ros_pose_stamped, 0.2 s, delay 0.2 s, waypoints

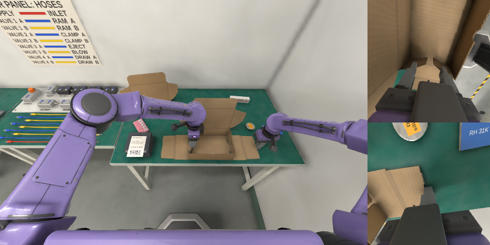R 499 -405 15, 0 0 -100, -1 -100 0, 0. L 504 -45 77, 3 0 -100, -100 1 -3, 59. Base. Head 0 52. Camera 124 -1 699, 62 0 -79, 0 -100 0
right_pose: {position: {x: 0.4993, y: -0.4051, z: 0.0151}, orientation: {x: 1.000, y: -0.005, z: -0.001, w: 0.002}}
right_gripper: {position: 0.0000}
left_pose: {position: {x: 0.5037, y: -0.0449, z: 0.0774}, orientation: {x: -0.704, y: 0.710, z: -0.011, w: 0.013}}
left_gripper: {position: 0.0595}
base: {forward: 0.0000, left: 0.0000, turn_left: 0.000}
head: {pan: -0.001, tilt: 0.906}

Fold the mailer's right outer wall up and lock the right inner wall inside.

right_pose: {position: {x: 0.5004, y: -0.3995, z: 0.0350}, orientation: {x: 0.998, y: -0.005, z: -0.001, w: -0.069}}
left_pose: {position: {x: 0.5033, y: -0.0442, z: 0.0710}, orientation: {x: -0.704, y: 0.710, z: -0.010, w: 0.011}}
left_gripper: {position: 0.0600}
base: {forward: 0.0000, left: 0.0000, turn_left: 0.001}
head: {pan: -0.002, tilt: 0.904}
